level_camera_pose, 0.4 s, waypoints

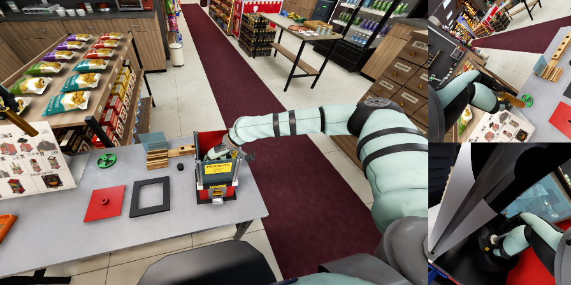R 12 516 333, -1 100 1, -99 0 -13, 22, tips 12 21 104, 18 57 106, 3 54 105. L -487 238 299, 0 100 0, -6 0 -100, 12, tips 13 -25 105, 18 -52 105, 3 -49 105. Base. Head -12 45. Camera 670, 1 75 66, 100 -2 0
R503629333499600501401500487022t500500500i500500500m500500500 L378560325500600500494500400012t500500500i500500500m500500500 B500500500 E500500

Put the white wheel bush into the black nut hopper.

R503627333499600501401500487022t501501500i500501500 L378559325500600500494500400000t502486496i499512495m501503498 E501500
